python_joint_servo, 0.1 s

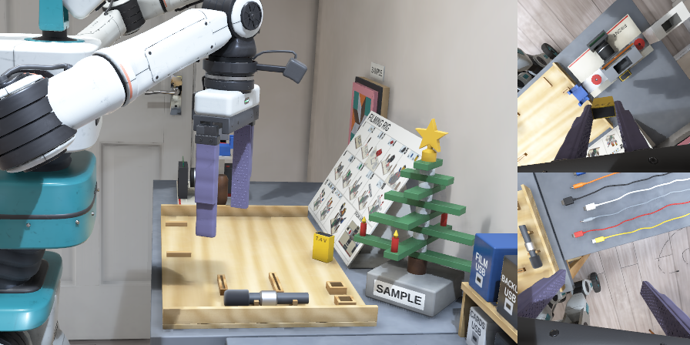R joints 133 82 -105 117 -71 112 -117, 330 -389 253, 0 0 -100, -42 -91 0, 128. L joints 137 59 -118 71 -73 110 -24, 455 475 325, 0 -1 -100, 54 84 0, 37. Torso joints 382. Base. Camera 219 -1315 535, 16 96 -24, 99 -15 5
right.servo_j([2.314, 1.427, -1.827, 2.044, -1.245, 1.946, -2.040])
right.gripper.move(0.128)
left.servo_j([2.390, 1.037, -2.065, 1.235, -1.268, 1.916, -0.424])
left.gripper.move(0.037)
torso.move(0.382)
base.move(0.000, 0.000, 0.000)

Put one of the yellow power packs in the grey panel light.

left.servo_j([2.425, 1.058, -2.078, 1.144, -1.314, 1.968, -0.289])
left.gripper.move(0.023)
